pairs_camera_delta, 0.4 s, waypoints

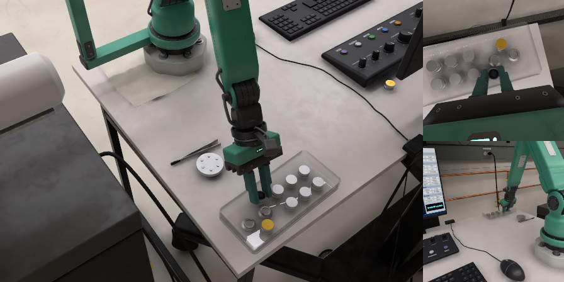R 100 109 894, 19 91 36, -81 35 -46, 23. Camera 781, 1 -64 -77

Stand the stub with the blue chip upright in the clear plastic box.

position x=+0 y=+1 z=+2 grip=+15
